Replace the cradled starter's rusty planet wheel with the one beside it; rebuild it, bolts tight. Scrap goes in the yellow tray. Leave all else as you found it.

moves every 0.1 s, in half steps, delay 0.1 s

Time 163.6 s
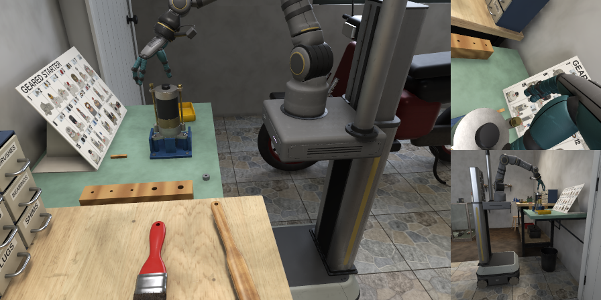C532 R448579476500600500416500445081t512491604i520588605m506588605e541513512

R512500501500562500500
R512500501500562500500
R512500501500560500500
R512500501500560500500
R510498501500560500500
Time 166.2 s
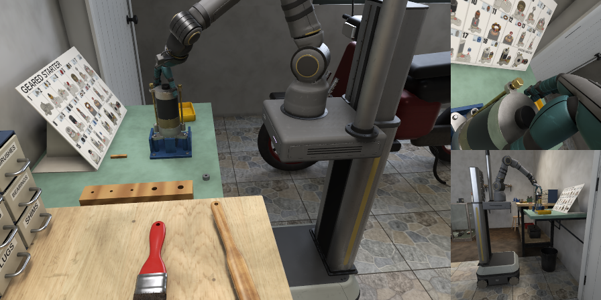C532 R455589477500600500435500576081t512491604i520588605m506589605e538510492

hold
Rt500506501i500497501m500497500
Rt500508501i500495501m500495500
Rt500508501
Rt500505500i500497500m500495500
R500500502t500504500i500505499m500495500
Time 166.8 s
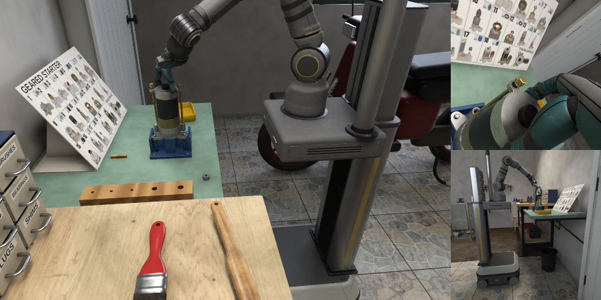C532 R455590477500600500435500576073t513498605i520583606m506585605e537510492

Rt500504500m500495500
Rt500499500m500495500
Rm500495500
Rm500495500
Rt500506500i500499500m500498500
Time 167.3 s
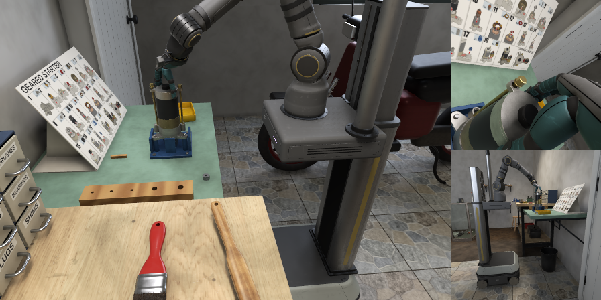C532 R455590477500600500435500576070t513499605i520585606m506578605e538510492

Rt500517500i500495501m500494499
Rt501526499i499490502m499490499
Rt501526499i499491502m499487499
R498496502t501526498m500486499
R500490502i500492501
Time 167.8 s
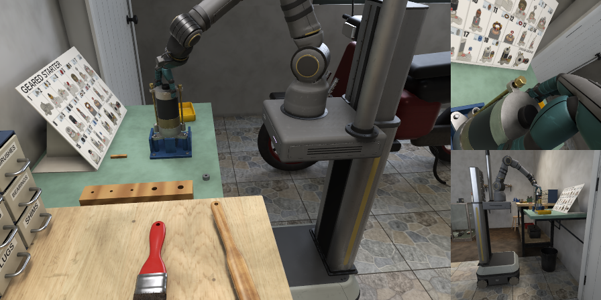C532 R455590477500600500435500576064t513502605i520581607m505577605e538510492

R500488502t501526497
R500484502i500494501
hold
hold
Rm500484497
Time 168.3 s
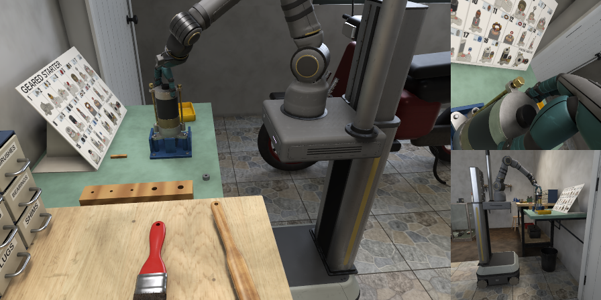C532 R455589477500600500435500576062t514504605i520579607m506578606e538510492

hold
hold
R498494502
R498498502
R498500502
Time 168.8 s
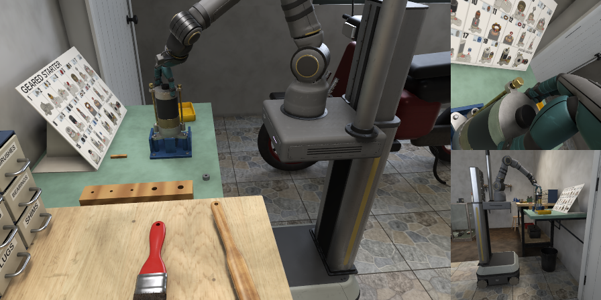C532 R455589477500600500435500576062t514504605i520579607m506577606e538510492

R500502502
R500504500t499525498m500485498
R500506500
hold
R498506502
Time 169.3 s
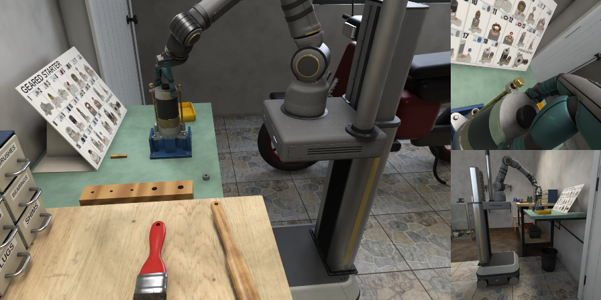C532 R455589477500600500435499576062t513504605i520579607m505577606e538510492

hold
hold
hold
Rt499518499i500497500m500490499
Rt500505500i500499500m500497500
